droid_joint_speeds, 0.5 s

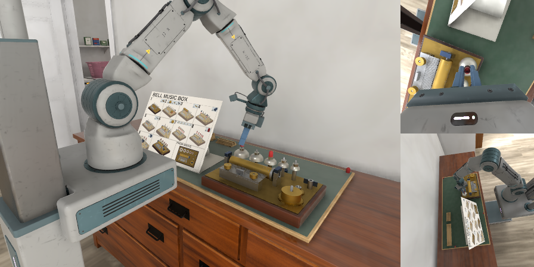R joints 9 40 -17 104 28 54 22, 509 -132 142, -11 26 -96, 91 41 0, 14. Torso joints 611. Base. Camera -273 -589 462, 72 62 -31, 65 -76 0

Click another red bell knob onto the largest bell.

[0.01, 0.03, 0.01, -0.01, 0.01, -0.02, -0.01, 1.00, 0.000, 0.000, 0.000, 0.000]
